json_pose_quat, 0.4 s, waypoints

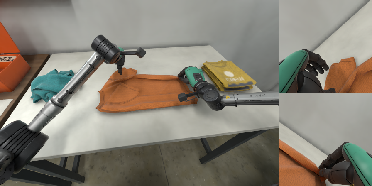R 618 -251 33, 67 6 -74, 74 5 67, 0, tips 16 45 125, 22 55 127, 5 50 127, -13 47 122, -28 49 110. L 646 45 85, 23 0 -97, -97 5 -23, 42, tips 15 -18 124, 21 -75 125, 4 -75 125, -13 -76 122, -27 -78 109. Base. Head -4 36. Camera 176 -6 422, 67 -6 -74, -7 -100 1
{"right": {"position": [0.618, -0.251, 0.033], "rotation": [0.242, 0.636, 0.682, 0.269], "gripper": 0.000, "thumb": [0.016, 0.045, 0.125], "index": [0.022, 0.055, 0.127], "middle": [0.005, 0.050, 0.127], "ring": [-0.013, 0.047, 0.122], "little": [-0.028, 0.049, 0.110]}, "left": {"position": [0.646, 0.045, 0.085], "rotation": [0.082, -0.683, 0.721, -0.079], "gripper": 0.042, "thumb": [0.015, -0.018, 0.124], "index": [0.021, -0.075, 0.125], "middle": [0.004, -0.075, 0.125], "ring": [-0.013, -0.076, 0.122], "little": [-0.027, -0.078, 0.109]}, "base": [0.000, 0.000, 0.000], "head": [-0.068, 0.630]}

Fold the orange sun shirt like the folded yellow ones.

{"right": {"thumb": [0.020, 0.081, 0.104], "index": [0.019, 0.030, 0.115], "middle": [0.005, 0.037, 0.119]}, "left": {"position": [0.688, 0.045, 0.078], "rotation": [0.024, -0.669, 0.743, -0.026], "gripper": 0.041, "ring": [-0.012, -0.075, 0.122]}}
